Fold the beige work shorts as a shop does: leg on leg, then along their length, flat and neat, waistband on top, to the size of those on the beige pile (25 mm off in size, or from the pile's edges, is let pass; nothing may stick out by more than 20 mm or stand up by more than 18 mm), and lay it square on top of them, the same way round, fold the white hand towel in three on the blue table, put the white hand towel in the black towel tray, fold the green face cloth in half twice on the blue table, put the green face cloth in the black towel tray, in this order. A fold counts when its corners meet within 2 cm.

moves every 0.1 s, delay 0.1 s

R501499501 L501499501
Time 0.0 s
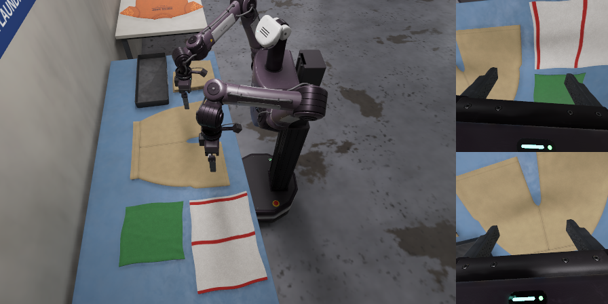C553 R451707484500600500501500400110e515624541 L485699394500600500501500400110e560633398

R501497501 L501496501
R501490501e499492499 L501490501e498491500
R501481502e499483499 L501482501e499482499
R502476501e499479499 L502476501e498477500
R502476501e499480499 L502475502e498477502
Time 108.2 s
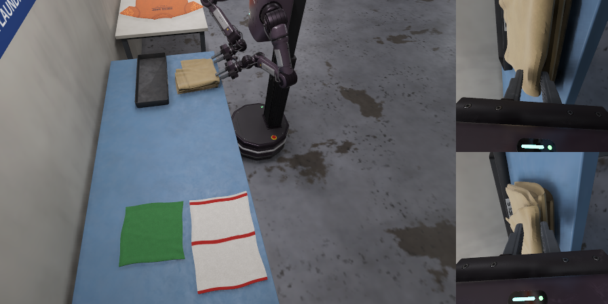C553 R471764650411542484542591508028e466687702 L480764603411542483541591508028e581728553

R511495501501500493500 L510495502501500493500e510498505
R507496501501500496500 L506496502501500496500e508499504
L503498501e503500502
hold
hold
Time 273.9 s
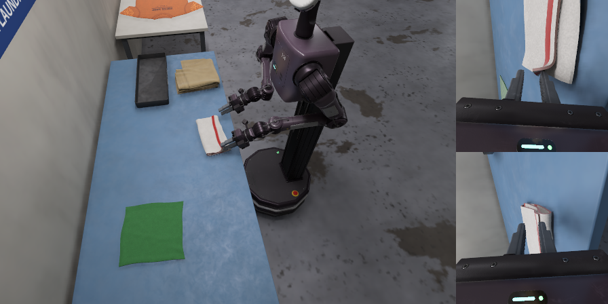C553 R486764522413545483545589508020e554724606 L490766460413547486546588507026e626722471

L501499500
hold
hold
L501499500497501500500
L500499500495503499500
L500499501493504499500
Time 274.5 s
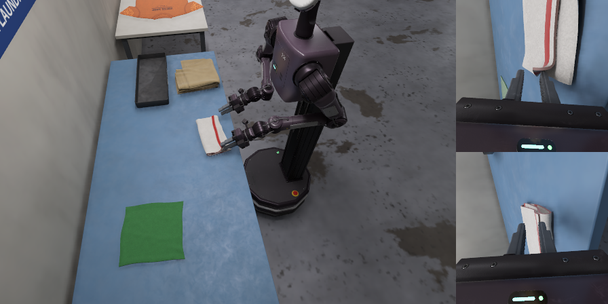C553 R486764522413545483545589508020e554724606 L490766460413547486546588505026e626722471

L500499501491504499500
L501499501490505498500
L501499501490506498500
L500499501489506498500
L500499502488507498500
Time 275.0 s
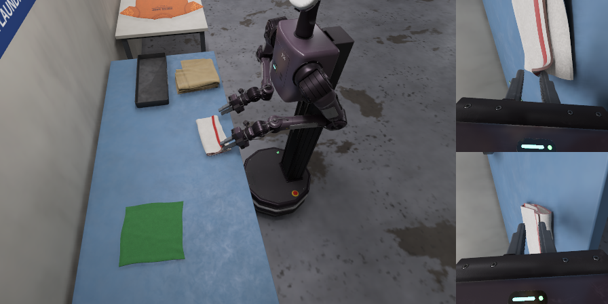C553 R486764522413545483545589508020e554724606 L490766461413547486549586484026e626723469

L500499502487507498500
L500499502486507498500
L500499502486508498500
L501499502486508498500
L501500501486508498500
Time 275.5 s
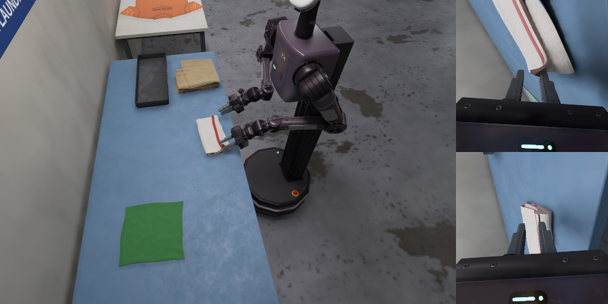C553 R486764522413545483545589508020e554724606 L489766462413547486548576455026e625724464

L500500502485508498500
L500500503485508498500
L500500502486507498500
L501500502486507498500
L501500502486507498500
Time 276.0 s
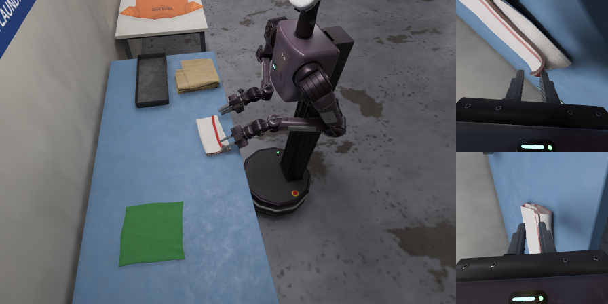C553 R486764522413545483545589508020e554724606 L489766463413547486542558430026e624725460

L500500501487507498500
L500501501488507498500
L500501502489506498500
L501501502489506498500
L501501501490505498500
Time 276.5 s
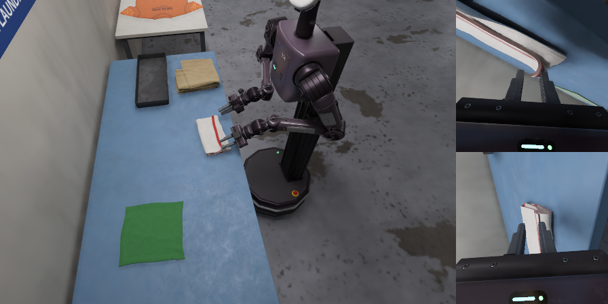C553 R486764522413545483545589508020e554724606 L489767464413547486534537413026e623727456

L501501501491505499500
L501501501493504499500
L501500500494503499500
hold
L501500501499501500500
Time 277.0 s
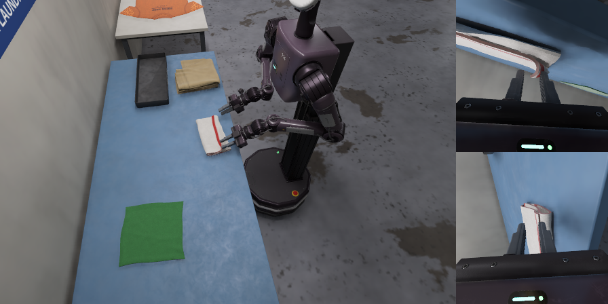C553 R486764522413545483545589508020e554724606 L489767465413547486527523407026e622727453

hold
hold
L501499498
L501499496
L501500495
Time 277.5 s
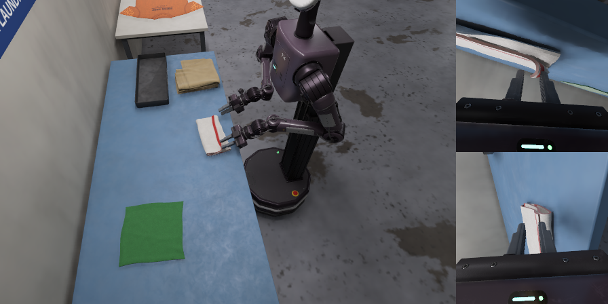C553 R486764522413545483545589508020e554724606 L489768465413547486527523406026e622727453

L501500495
L501500495
L502500496
hold
hold
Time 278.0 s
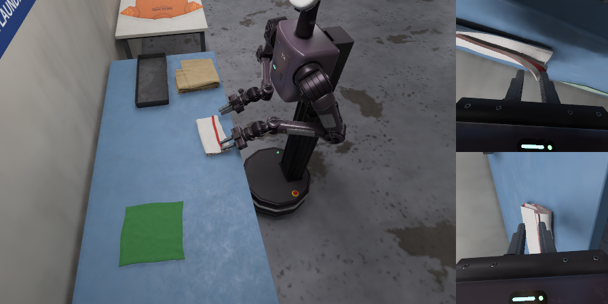C553 R486764522413545483545589508020e554724606 L489768462413547486527523406026e622727451

hold
L501500499500500500496
L501500498500500500491
L501500498
L501500497500500500489
L501500497
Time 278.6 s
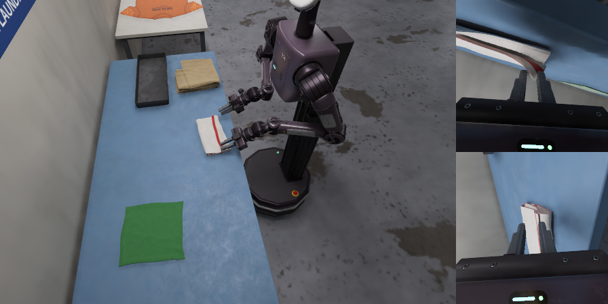C553 R486764522413545483545589508020e554724606 L489768462413547486527523406011e622727451

L501500497500500500496
L502500497
L502500497
hold
L501500498
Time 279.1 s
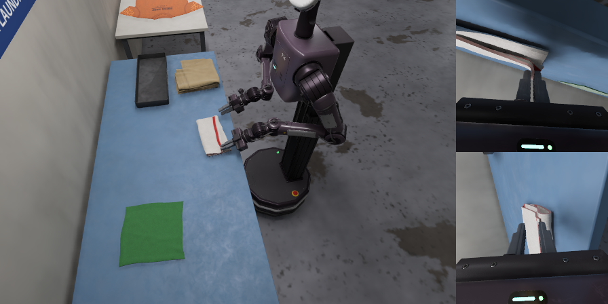C553 R486764522413545483545589508020e554724606 L489768460413547486527523406005e623727450

hold
L501500499
hold
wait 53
L501498500503499501500
L502497500507498501500
